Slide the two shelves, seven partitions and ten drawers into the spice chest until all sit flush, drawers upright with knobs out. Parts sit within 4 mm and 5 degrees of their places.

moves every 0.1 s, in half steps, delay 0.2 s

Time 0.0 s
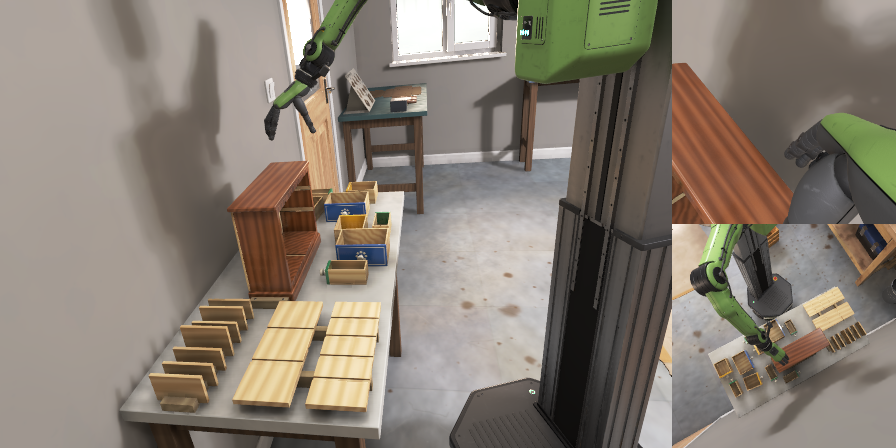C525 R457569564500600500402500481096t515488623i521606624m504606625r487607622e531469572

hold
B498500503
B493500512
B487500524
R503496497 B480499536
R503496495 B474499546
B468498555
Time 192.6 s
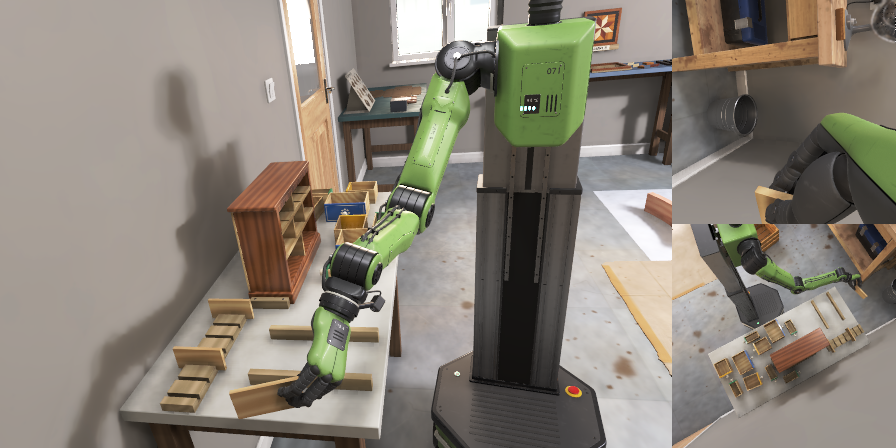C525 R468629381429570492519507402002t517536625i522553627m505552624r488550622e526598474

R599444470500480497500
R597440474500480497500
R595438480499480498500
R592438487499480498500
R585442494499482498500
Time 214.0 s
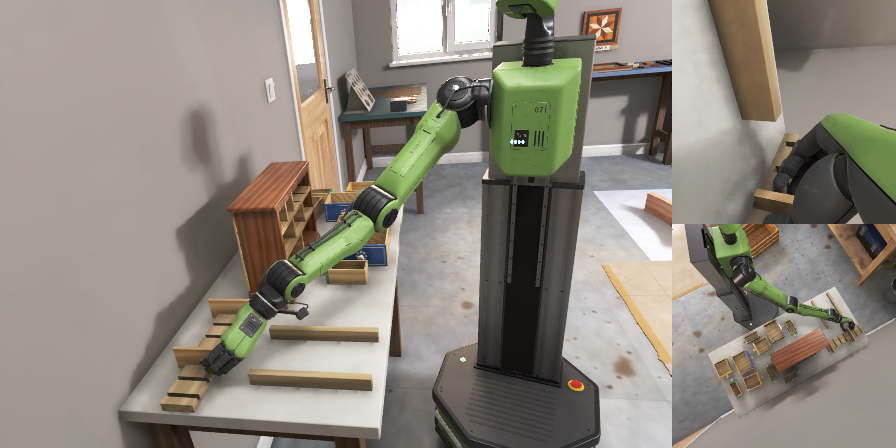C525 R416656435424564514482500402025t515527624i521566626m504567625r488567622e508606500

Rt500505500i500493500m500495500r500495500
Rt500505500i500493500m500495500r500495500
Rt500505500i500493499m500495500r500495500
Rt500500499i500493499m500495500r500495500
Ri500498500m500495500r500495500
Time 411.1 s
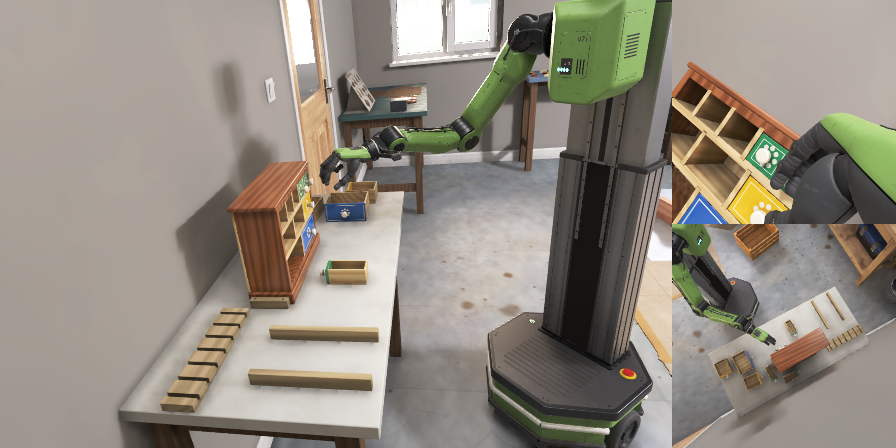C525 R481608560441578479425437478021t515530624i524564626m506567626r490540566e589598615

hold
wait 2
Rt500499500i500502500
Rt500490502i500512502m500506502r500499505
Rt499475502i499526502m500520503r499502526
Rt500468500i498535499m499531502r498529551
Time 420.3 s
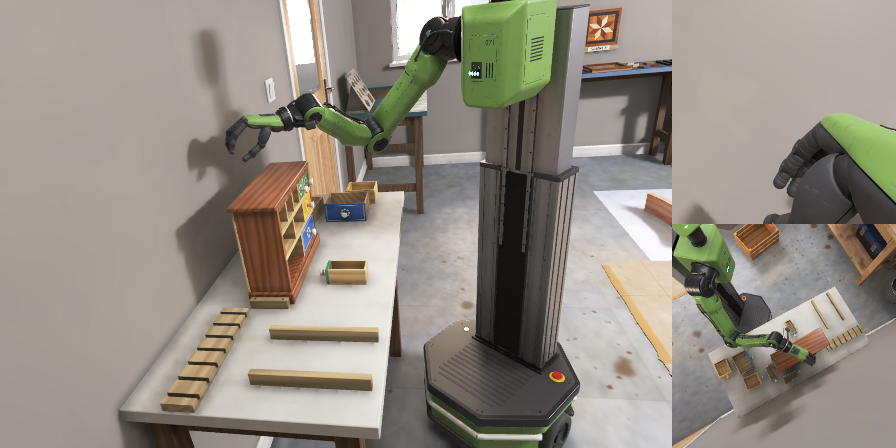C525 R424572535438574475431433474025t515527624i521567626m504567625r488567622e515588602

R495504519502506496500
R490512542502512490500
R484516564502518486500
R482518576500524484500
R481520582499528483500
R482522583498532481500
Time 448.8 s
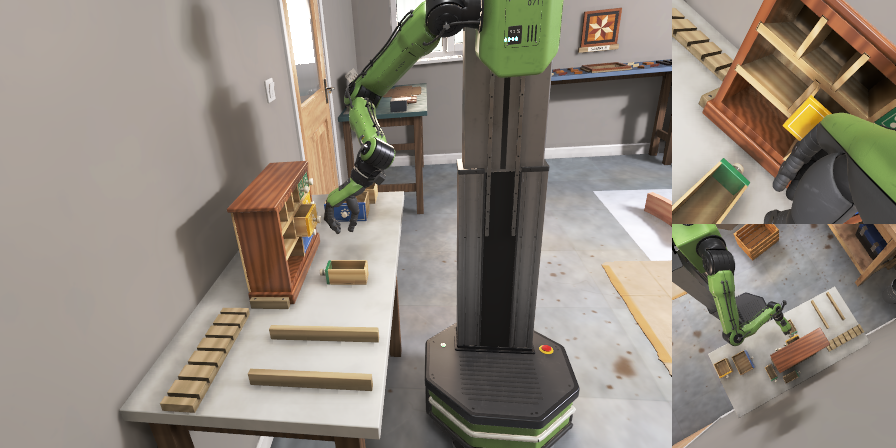C525 R486629527499600503400499502019t515530625i521564626m504564625r488564622e509556595

R471500505499500506500
R471500505501500504500m500501500
R475500504501500504500
R484500503
hold
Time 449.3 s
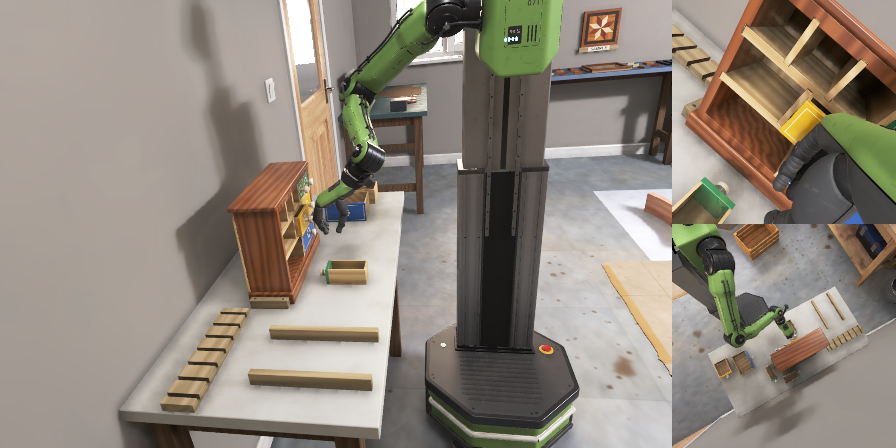C525 R478630528494600503400494502019t515530625i521564626m504563625r488564622e505553594

hold
hold
R500500500500498500500
R497500500
hold
R498500501
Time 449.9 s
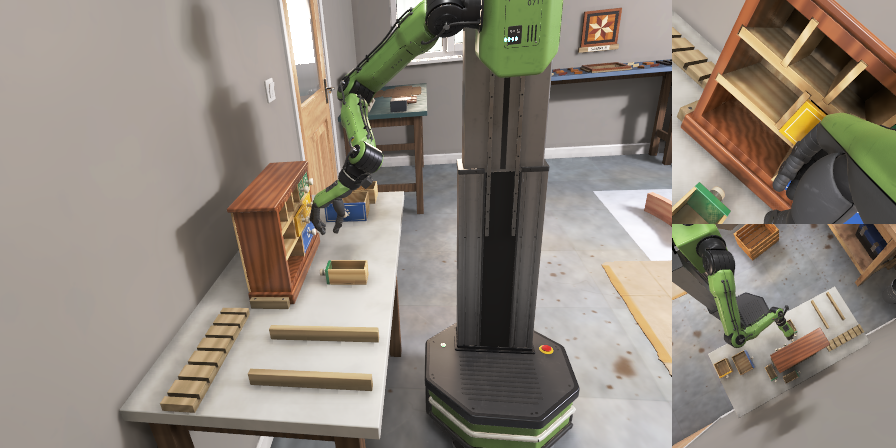C525 R476630529493600503400493501019t515530625i521564626m504564625r488564622e504552594

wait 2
R497500500
hold
R497500500
hold
Rm500499501
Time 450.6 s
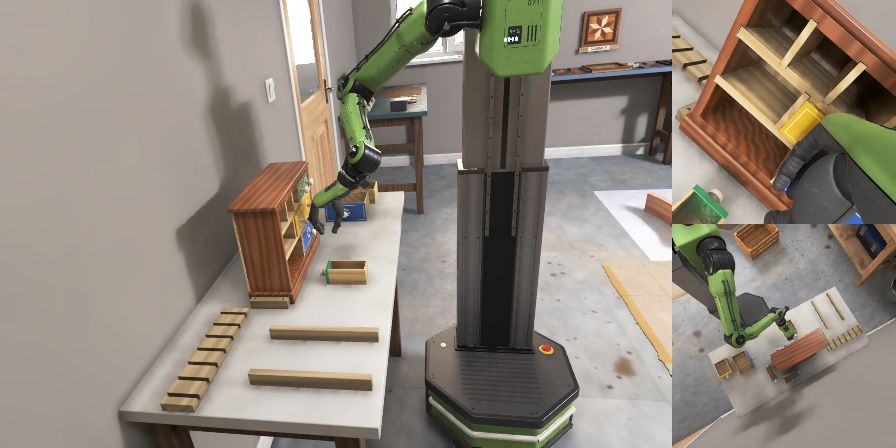C525 R475630529493600503400493501019t515530625i521564626m504564625r488564622e504551594

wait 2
R500500500500500500500m500500499
R497500500
hold
Rm500501500
R500500500
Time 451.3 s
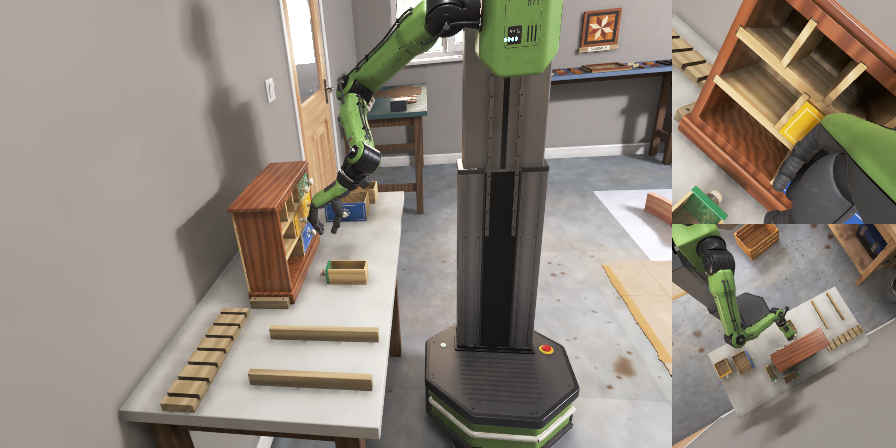C525 R475630529493600503400493501019t515530625i521564626m504563625r488564622e504551594

hold
hold
R498500501498502501500
R496500501
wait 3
R497500500m499501501
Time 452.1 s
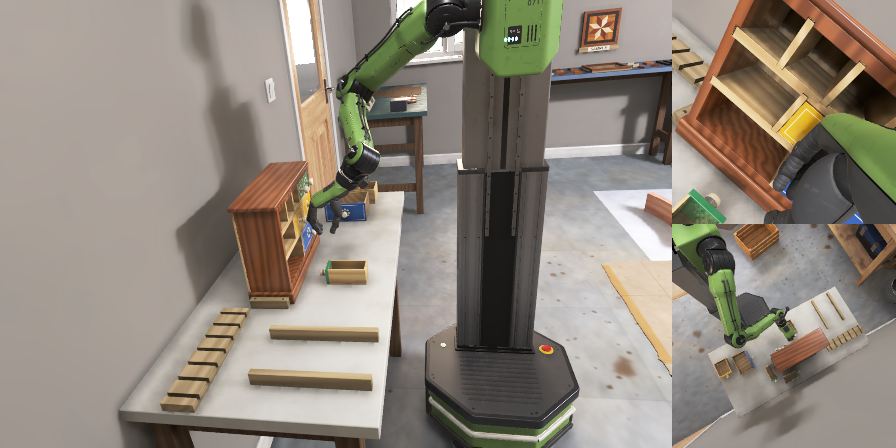C525 R474630529492600503400492502019t515530625i521564626m504564625r488564622e503551594

R496502501500498500500
hold
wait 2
R525500496502500496500m501502500
R549500491502502493500
R555500492501502492500m501500500
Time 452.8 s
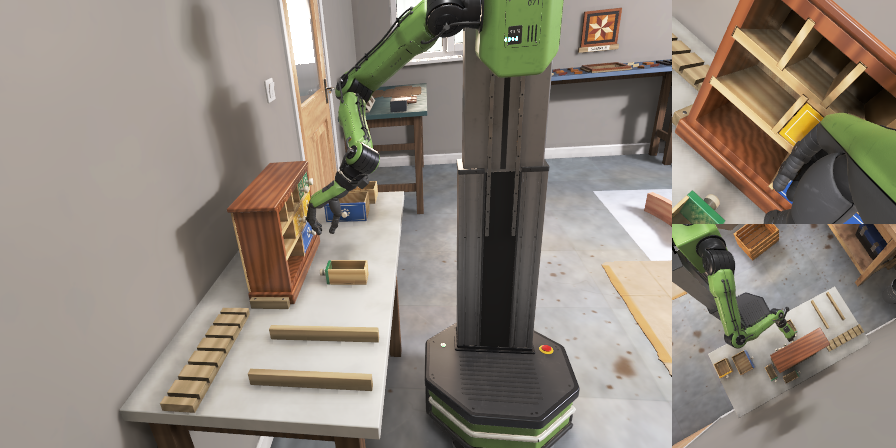C525 R473630529492600502400492501019t515530625i521564626m503563626r488564622e503550594

R548500492501500492500
R536500494501500494500
R526502494501500494500
R515502496
hold
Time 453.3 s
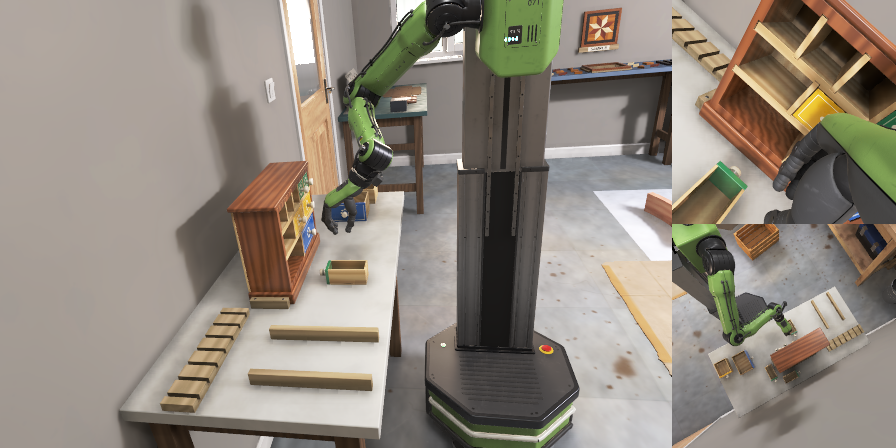C525 R485630527499600504400498502019t515530625i521564626m504564626r488564622e509556595

hold
hold
R503488485508494501500t500497500i500503500m500502500r500503500
R504476466517488502500
R498470450524484501500
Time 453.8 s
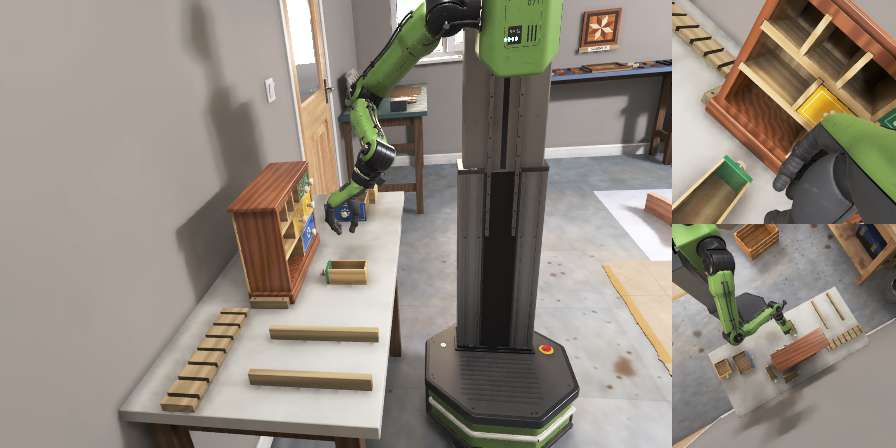C525 R487630527500600505400500501020t515530625i521564626m504564626r488564622e510557595

R488470443533480499500
R476470438540474496500
R467472437544472491500
R461472439544470485500
R460472440543470481500
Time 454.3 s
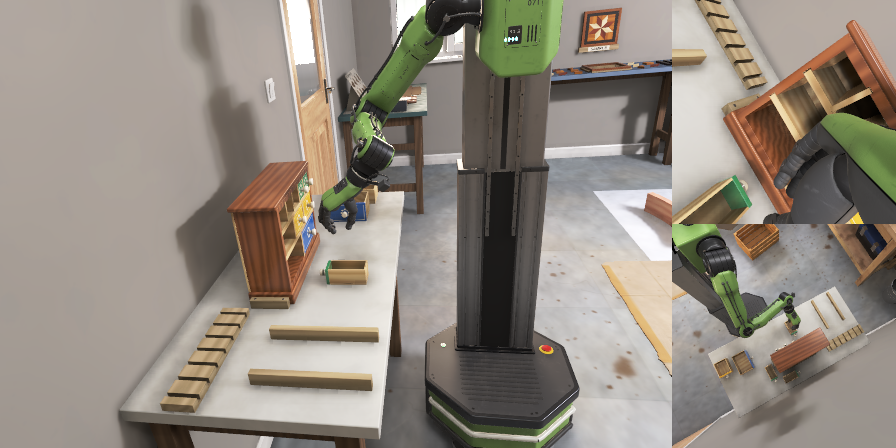C525 R484622513499594533402505483025t515527625i521567626m504566626r488567622e512567579

R462470443541470477500
R465468446538468474500
R467466447535466470500
R471464449531466468500
R474460452529466466500
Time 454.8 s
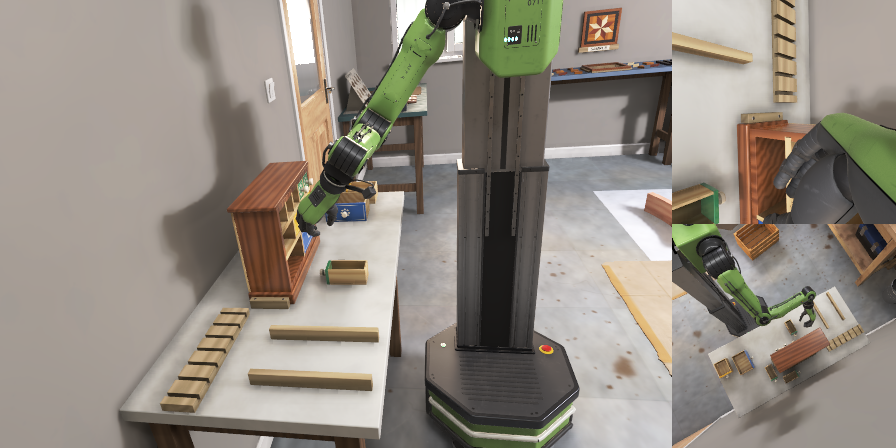C525 R474613499503575566414535464025t515527625i521567626m504566626r488567622e511570550

R478460453525466464500
R482460455521464462500
R485460458518464462500
R487458462516462462500
R488456463514462460500
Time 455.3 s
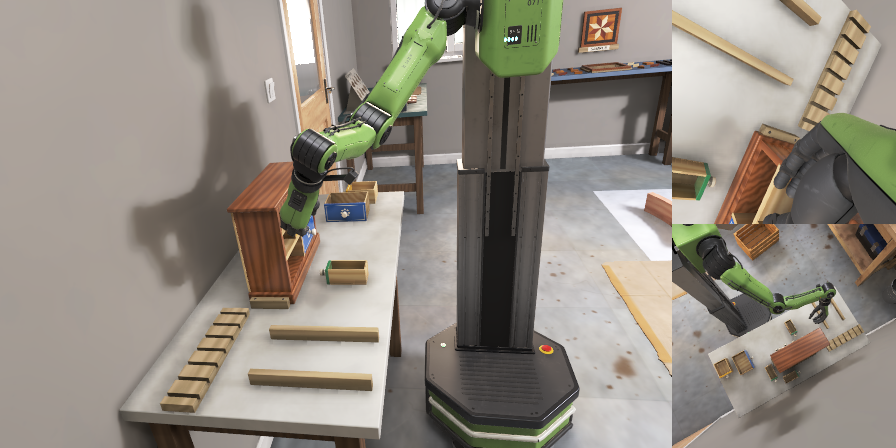C525 R467602487501556583446570453025t515527625i521567626m504566626r488567622e509562525

R492456465511462460500
R495456465507460461500
R498456468506460462500
R500456472504460461500
R503458472503460462500
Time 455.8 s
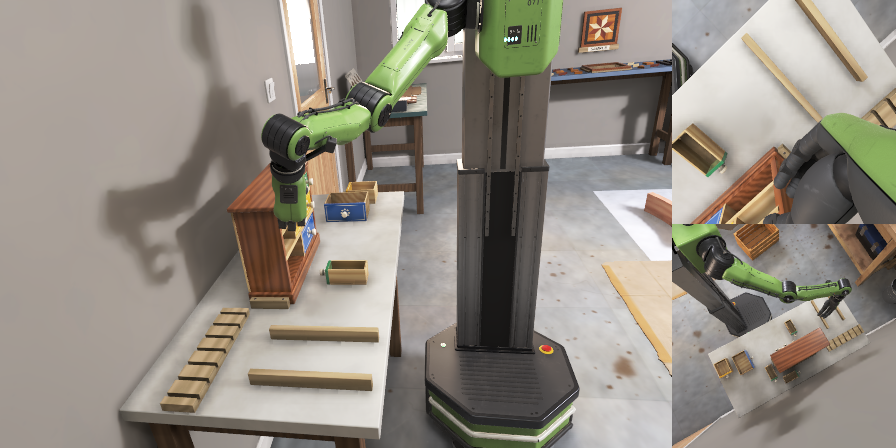C525 R464590477489548587494587451025t515527625i521567626m504566626r488567622e508547507

R507458474500458462500
R508458475498458463500
R511458478496460463500
R513460482494460464500
R515462483494462467500
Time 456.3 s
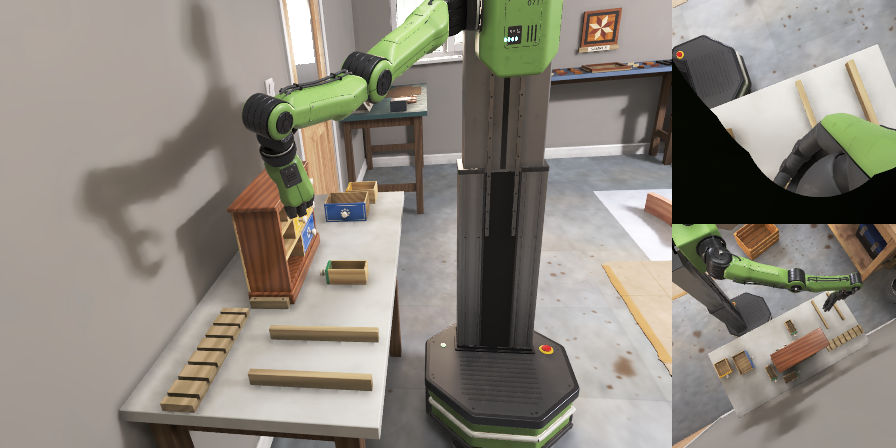C525 R465579470475554580542581459025t515527625i521567626m504566626r488567622e508530496

R514468489494468474500
R514474492495474478500
R511480494496480483500
R509484495497484487500
R506492498
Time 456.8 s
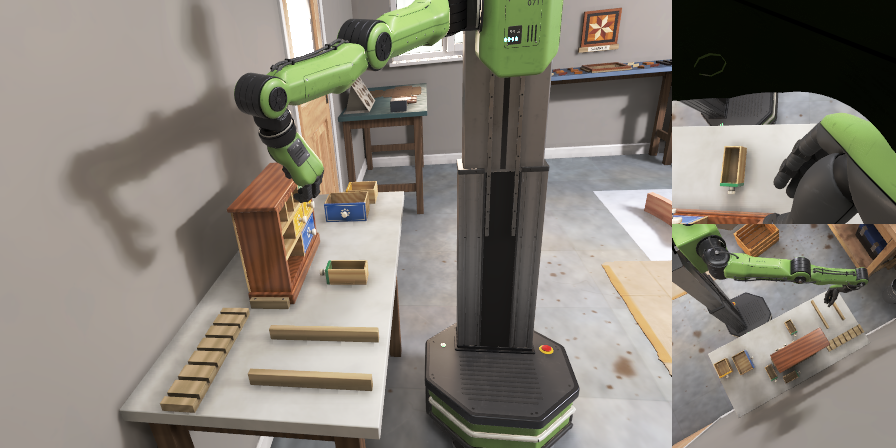C525 R468571466468566568573563473025t515527625i521567626m504566626r488567622e508513491

R503498500500498497500
hold
hold
hold
B497500494
B491500484
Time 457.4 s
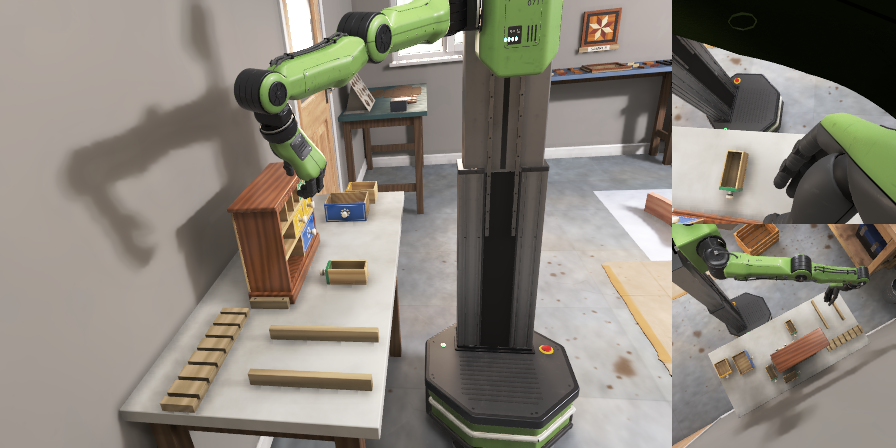C525 R469570465468568566577559476025t515527625i521567626m504566626r488567622e508510490

B485500471
B479501460
R499498508 B474501449
R498498507 B469502442
B465502435
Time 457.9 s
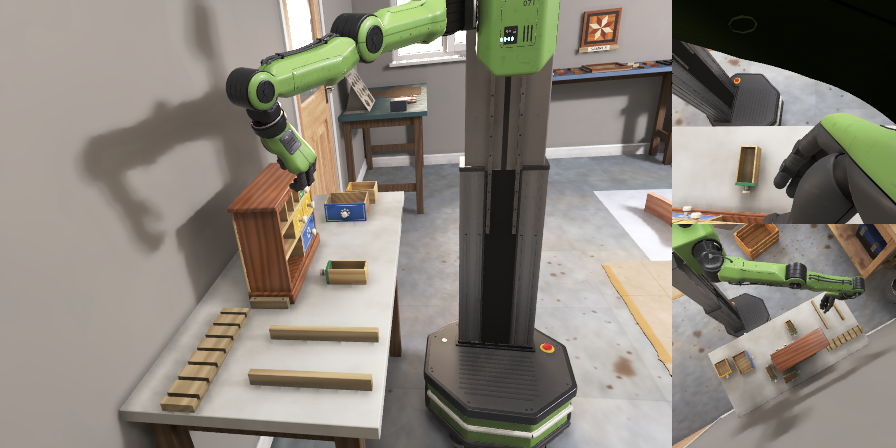C525 R463570481473568568575560471025t515527625i521567626m504566626r488567622e504510504

B462502429
R503498503 B460503425
B458503422
B458503423
B458503423
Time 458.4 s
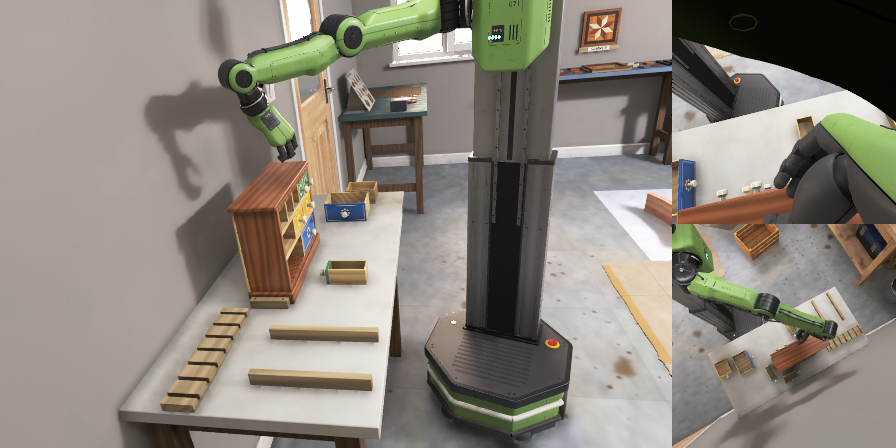C525 R453570539491568573565560453025t515527625i521567626m504566626r488567622e498510550

B461503426
B463503432
B467502439
B471502447
B476501456
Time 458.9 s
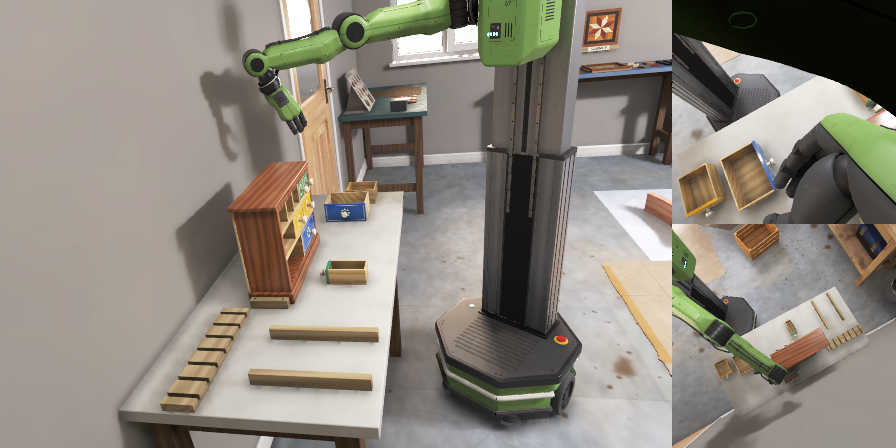C525 R459569605512568572549559436025t515527625i521567626m504566626r488567622e506510603

R498500494 B481501466
B487501477
R497502493 B494501487
R498502491 B501500491
B510500480
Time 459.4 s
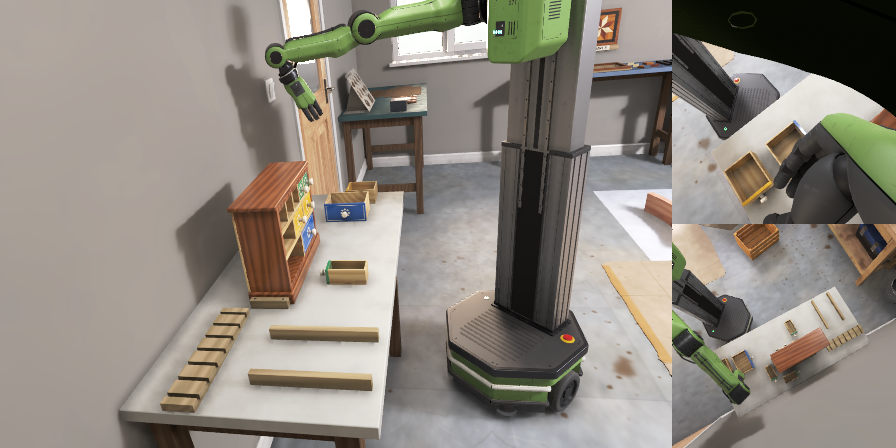C525 R471569639523568570538559429025t515527625i521567626m504566626r488567622e516510629

R496502498 B518500461
R497502505 B525499445
B528499437
B528499439
B524499448
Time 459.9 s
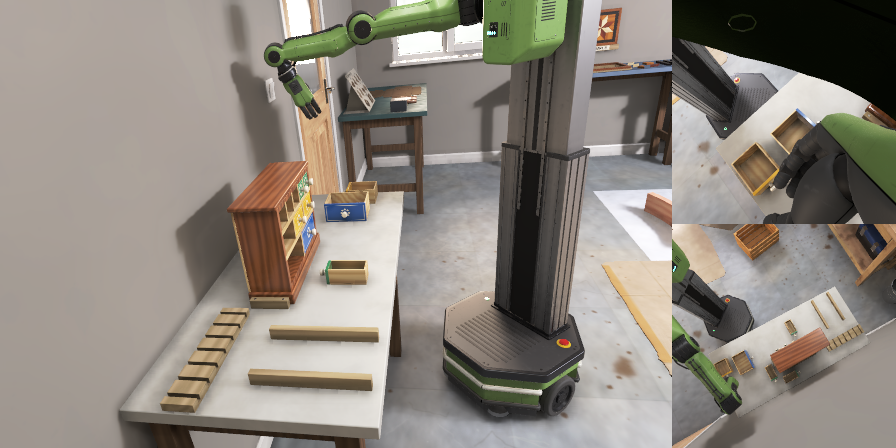C525 R469569652529568567531560426025t515527625i521567626m504566626r488567622e513510638

B517500462
B507500482
R503498497
R503498497
hold
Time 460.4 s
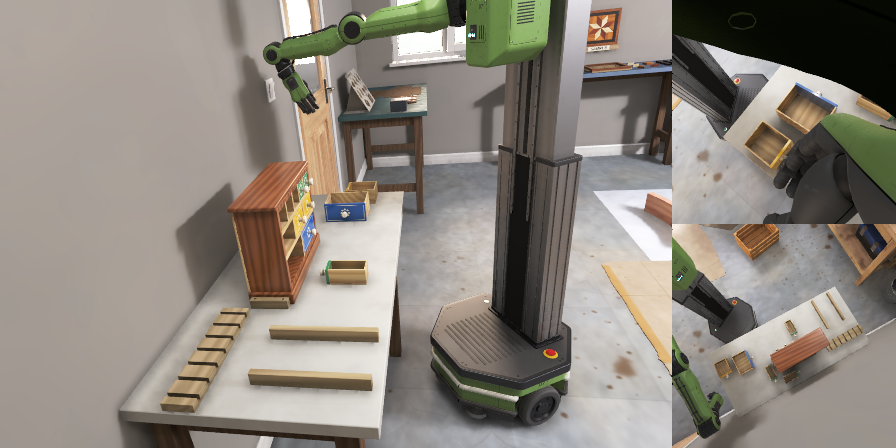C525 R467570674540568561519559422025t515527625i521567626m504566626r488567622e509510653

R497500497500500500500
hold
hold
hold
hold
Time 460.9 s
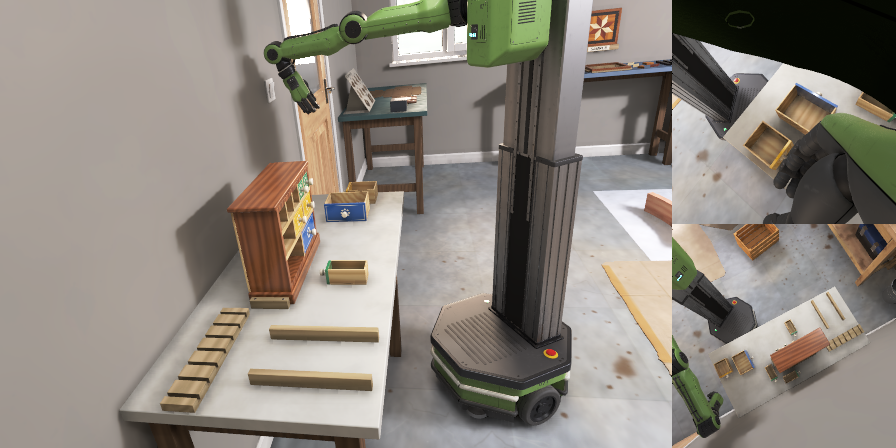C525 R468570673540568561519560422025t515527625i521567626m504566626r488567622e509510652

R500508500e500508500
R499522498e500522500
R500536500e500536500
R500548500e500542500
R500554500e500546500
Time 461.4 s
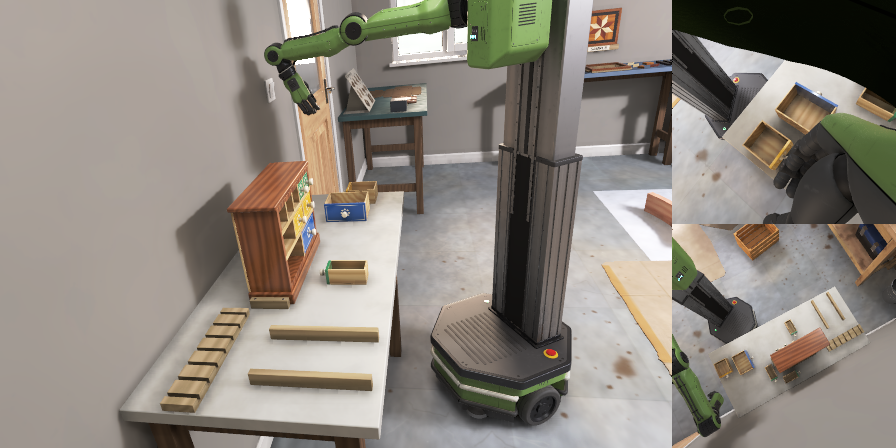C525 R468572673540568562519560422025t515527625i521567626m504566626r488567622e509512652

R500550500e500546500
R499546498e500546500
R499544498e500544500
R500544500e500544500
R500538500e500544500
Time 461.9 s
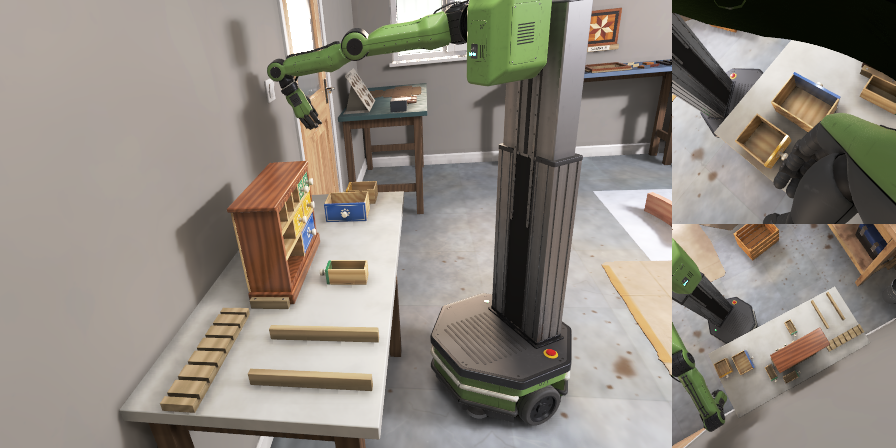C525 R468585673539568562519560422025t515527625i521567626m504566626r488567622e509524652

R500526500e500538500
Re500520500
R500502500
hold
hold
